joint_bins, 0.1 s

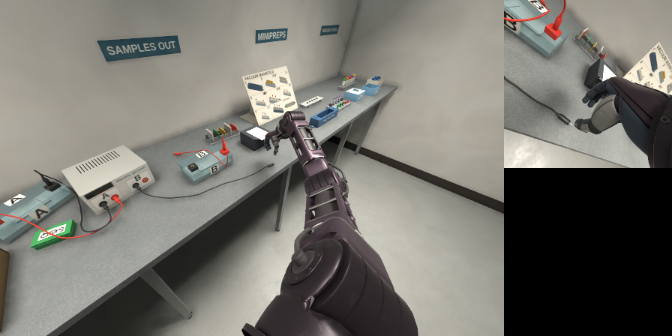R joints 27 60 15 60 50 -74 -19, 453 -621 92, -2 -5 -100, 95 -30 0, 31, tips 13 18 105, 20 61 105, 5 61 105, -8 34 56, -18 33 50. Torso joints 663. Base. Head -50 40. Camera 105 -68 543, 49 -58 -65, -77 -64 0

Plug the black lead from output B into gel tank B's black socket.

123 126 126 125 131 136 127 99 128 128 128 128 128 128 128 128 128 128 128 128 128 128 128 128 128 128 128 128 128
